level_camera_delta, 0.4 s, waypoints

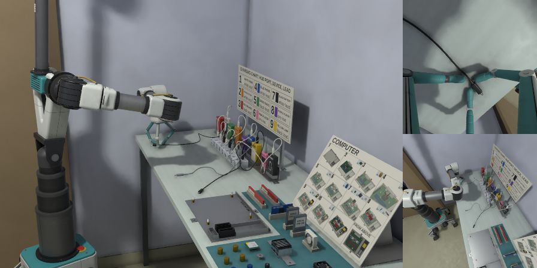R -203 815 2239, 0 100 0, -89 0 -46, 23, tips 0 -18 168, 16 9 168, -16 9 167. Base. Camera 796, 0 31 95, 100 -1 0

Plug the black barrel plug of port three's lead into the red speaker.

R500502500500500500491t500505500i495497500m504498500 B500500500
